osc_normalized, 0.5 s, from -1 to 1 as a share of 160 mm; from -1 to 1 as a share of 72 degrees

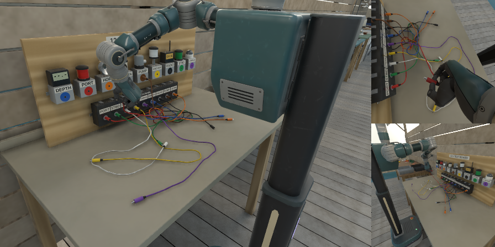R 515 59 197, 53 8 -84, -56 -72 -42, 0, tips 19 36 106, 19 56 108, 7 45 63, -10 44 55, -23 42 50. Base. Camera -169 574 557, 53 -71 -46, -78 -62 5

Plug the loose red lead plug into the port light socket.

[0.355, 0.223, 0.070, 0.062, -0.018, 0.386, 1.00, 0.000, 0.000, 0.000, 0.000, 0.000, 0.000, 0.000, 0.000, 0.000, 0.000, 0.000, 0.000, 0.000, 0.000, 0.000, 0.000, 0.000, 0.000]
